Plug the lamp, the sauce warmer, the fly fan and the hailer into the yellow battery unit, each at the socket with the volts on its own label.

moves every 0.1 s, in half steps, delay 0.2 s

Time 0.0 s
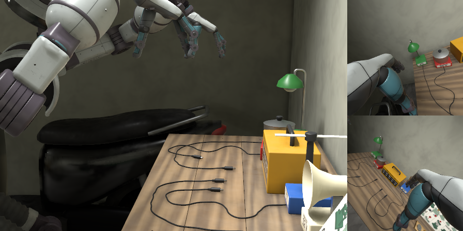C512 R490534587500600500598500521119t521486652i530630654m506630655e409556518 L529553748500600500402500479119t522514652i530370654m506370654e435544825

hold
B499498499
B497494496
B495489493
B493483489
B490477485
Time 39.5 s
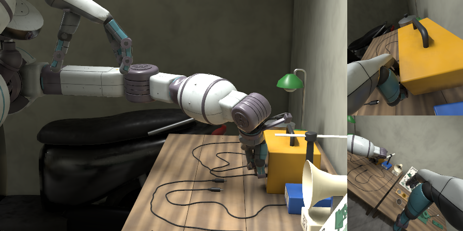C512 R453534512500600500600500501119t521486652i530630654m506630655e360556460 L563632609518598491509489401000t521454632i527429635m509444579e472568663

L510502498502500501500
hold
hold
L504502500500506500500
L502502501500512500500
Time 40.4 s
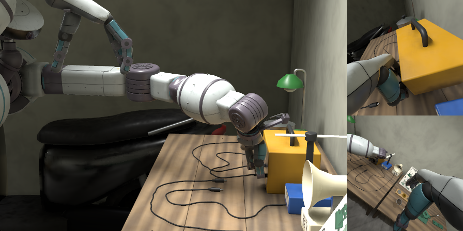C512 R454534511500600500600500501119t521486652i530630654m506630655e360556460 L563633609519598490502490401000t523454632i527430635m509444579e473568668

Lt504482490
hold
Lt502486492i502514492
L498500499t501495498i501505498
Lt500501500i501500500
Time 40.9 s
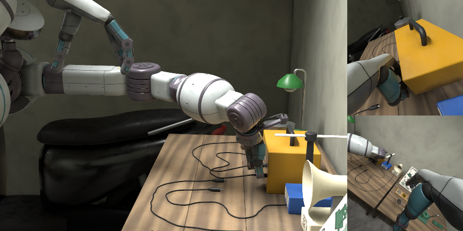C512 R454534511500600500600500501119t521486652i530630654m506630655e360556460 L562633610517598490500490401000t523455632i527430635m509444579e473568668

L498500499i500499500
L500500500
Lt500500499i500499499
Lt500503499i500498499
L497500501t501507501i499493500m500501504
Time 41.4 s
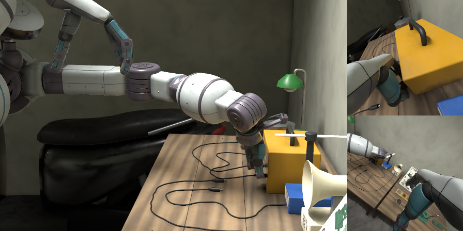C512 R454534511500600500600500501119t521486652i530630654m506630655e360556460 L562633609517598490500490401001t523457633i527428635m509444579e473568668

L495498502t501508501i498491500m500500507
L490492502t501505500i499494500m500500507
L484484500i500498500m500500507
L470474500m500501506e501476528
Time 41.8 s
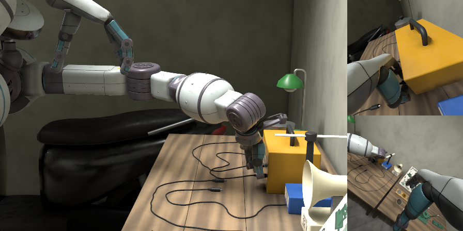C512 R454534511500600500600500501119t521486652i530630654m506630655e360556460 L561632610517598490500490401013t524464633i526419635m509444585e473567669

L455468499500502500500t500500501m500501505
L435470499503504499500
L414480495506508501500e501468548
L400488492506508501500e498438538
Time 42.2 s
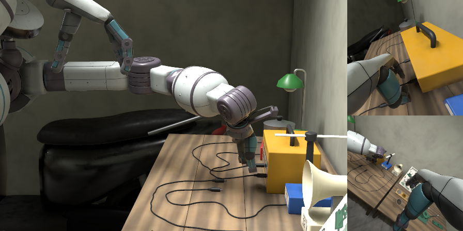C512 R454534511500600500600500501119t521486652i530630654m506630655e360556460 L552626610518598491498491400012t524465633i526419635m509446592e474563677

L394494491508508502500e492416523
L396510490507508504500e493434510
L407526491507508504500e496472507
L430538494507506504500e500502504
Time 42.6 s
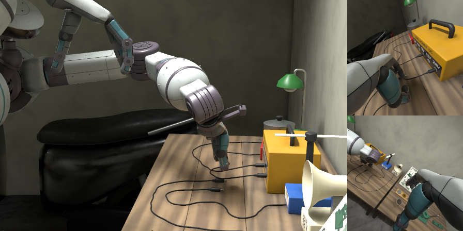C512 R454534511500600500600500501119t521486652i530630654m506630655e360556460 L531625608519598494492496400012t524465634i526419635m509446592e472549684

L454542498505504503500e502514501
L471538498503504504500e503514495
L484526496e502512496
L492514498
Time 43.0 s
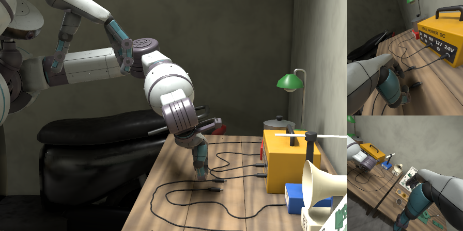C512 R454534512500600500600500501119t521486652i530630654m506630655e360556460 L519633607518598497488499401012t524465634i526419635m509446592e473550684

L496504500502500501500
L500500500
hold
hold
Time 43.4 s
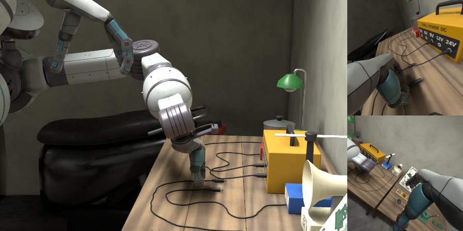C512 R454534511500600500600500501119t521486652i530630654m506630655e360556460 L518635607517598498488500401012t524465634i526419635m509446592e473551684

hold
hold
L514508499500502500500
L529516497
L534522496500502500500
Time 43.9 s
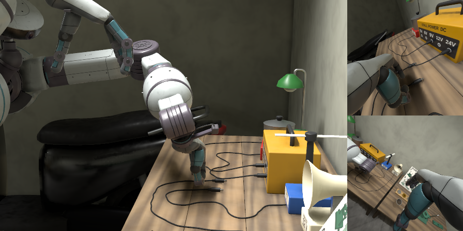C512 R454534512500600500600500501119t521486652i530630654m506630655e360556460 L519635607517598498487500401012t524465634i526419635m509446592e473552683

L530522495
L522522498
L514520499
L508514498
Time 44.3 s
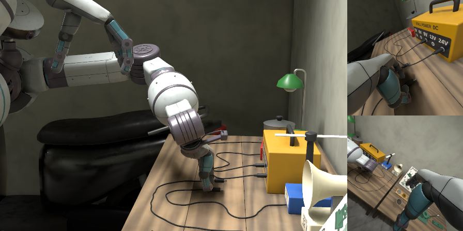C512 R454534511500600500600500501119t521486652i530630654m506630655e360556460 L526640606517599498486500401012t524465634i526419635m509446592e473556681

L505510498
hold
hold
hold
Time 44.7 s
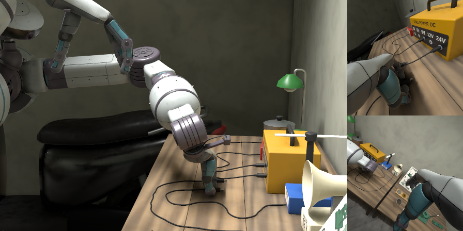C512 R454534511500600500600500501119t521486652i530630654m506630655e360556460 L527642606517598498486500401012t524464633i526419635m509446592e473557680

Lt500499500i500501500
Lt500496500i500504500
hold
Li500504500
Li500504500
Lt500499500i500504500
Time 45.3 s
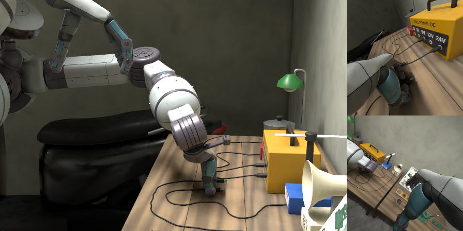C512 R454534511500600500600500501119t521486652i530630654m506630655e360556460 L527642606517598497486500401007t524461633i526423635m509446592e473557680

Lt500498500i500504500
Lt500497500i500504500
L500502500t500496501i500504501
Lt500501500i500500501
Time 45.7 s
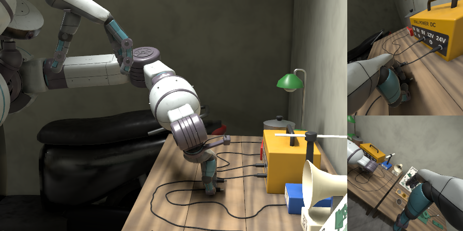C512 R454534511500600500600500501119t521486652i530630654m506630655e360556460 L527642606517598497486500401003t524459633i527428635m509446592e473557680

Lt500499499i500502498
Lt501496498i501504497m500500496
Lt501494498i501506497
Li501505498m500500496
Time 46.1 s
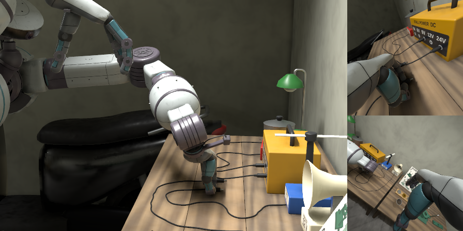C512 R454534511500600500600500501119t521486652i530630654m506630655e360556460 L527642606517598498486500401001t524458632i527429635m509446592e473557680

Lt501494498i501506498m500500496
Lm500500496
Lm500500496
L500498500t501493498m500500496
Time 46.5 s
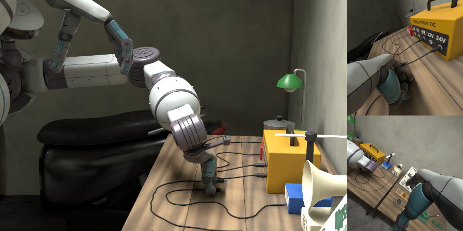C512 R454534511500600500600500501119t521486652i530630654m506630655e360556460 L527642606517598498486500401000t524457632i527430635m509445586e473557680

L501490503
L503480504m500500496
L503464506
L503452511
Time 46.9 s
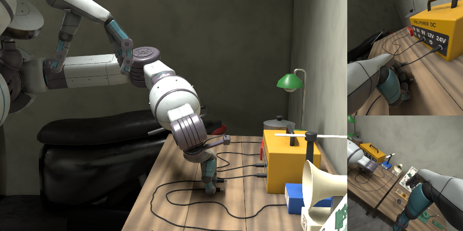C512 R454534511500600500600500501119t521486652i530630654m506630655e360556460 L527641606517598498486500401000t524457633i527430635m509445582e473556681

L506444526499500502500e496464529
L513444543497500501500e495462543
L523460571496498500500e495470565
L528486592495496502500e493490585
